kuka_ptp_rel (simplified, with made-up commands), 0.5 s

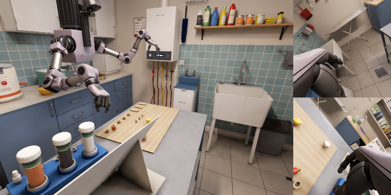R joints 16 41 96 23 -74 8, 541 -554 171, 0 -24 -97, 99 -15 4, 16, tips 15 25 125, 22 68 125, 5 44 74, -11 40 66, -27 38 59. L joints 57 26 95 27 -115 2, 592 425 424, 0 0 -100, -100 0 0, 96, tips 15 12 123, 26 -105 124, 5 -106 125, -16 -106 122, -40 -102 103. Torso joints 795. Base. Camera 947 -1189 496, -24 91 -33, 97 25 1

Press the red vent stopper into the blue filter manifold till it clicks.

R: PTP_REL {A1 -3.35, A2 -0.06, A3 4.86, A4 4.80, A5 5.33, A6 -16.76}
R: GRIP(15.9)
